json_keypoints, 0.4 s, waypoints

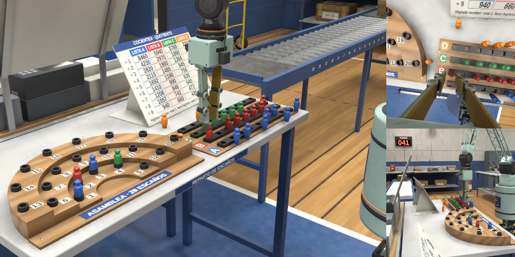R 570 256 941, 0 2 -100, 0 -100 -2, 34. Base. Camera -308 1374 1487, 59 -71 -39, -76 -64 0
{"arm": {"points": [569.4, 254.4, 1060.6, 569.8, 283.2, 941.1, 569.8, 229.6, 940.2]}, "base": [0.0, 0.0, 0.000]}

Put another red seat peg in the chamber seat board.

{"arm": {"points": [569.7, 252.8, 1011.6, 569.5, 279.5, 891.6, 569.6, 225.9, 891.7]}, "base": [0.0, 0.1, 0.000]}
